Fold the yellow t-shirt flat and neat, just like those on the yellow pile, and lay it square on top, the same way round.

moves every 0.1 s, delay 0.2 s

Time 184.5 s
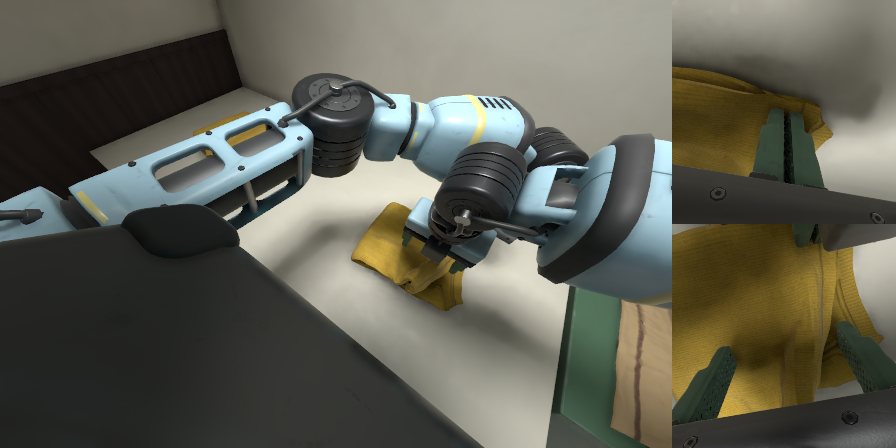C553 R546595302513598517579500439078e595528241 L566603314483599496578510438003e499538317 E538553

R499501504
R498502504502500499500
R498503504
R499504503501500499500
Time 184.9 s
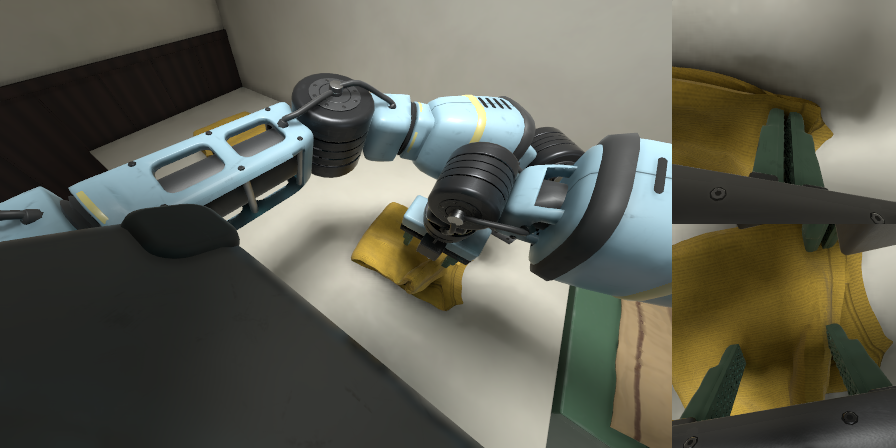C553 R545595304514597519579500439068e594528242 L566603314483599496578510438003e499538317 E538553

R500506503
R500507502500500499497
R500508502
R499509501
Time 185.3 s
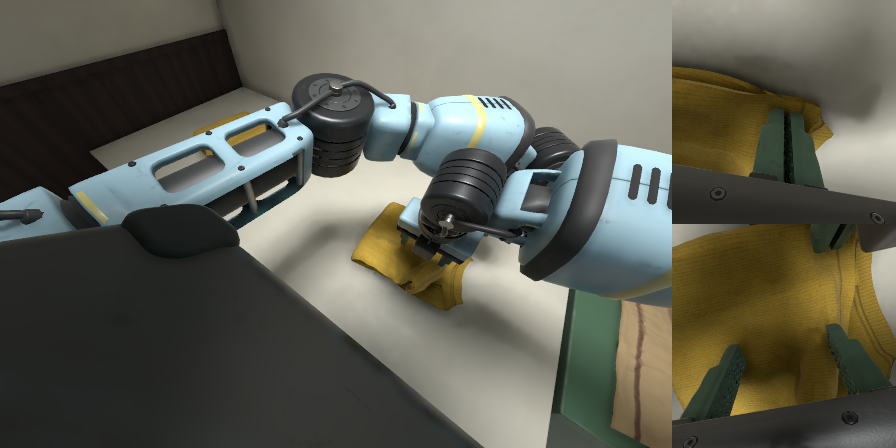C553 R545597305516597521579500439068e593529244 L566603314483599496578510438003e499538317 E538553

R499509501
R500508500
hold
R500501500
